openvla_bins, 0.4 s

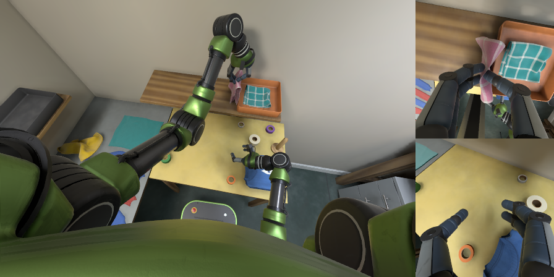R 168 70 847, -34 -28 90, 89 -41 21, 59, tips 0 -39 146, 12 38 147, -12 37 147. L 132 -266 711, -1 34 94, 99 12 -3, 0, tips 0 6 141, 12 -8 145, -12 -8 145. Base. Camera 956, 0 -46 -89

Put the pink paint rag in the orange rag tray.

128 128 128 128 128 128 120 128 128 128 128 128 128 128 128 128 147 132 130 128 124 129 0 128 128 128 128 128 128 128 128 128 128 128 128
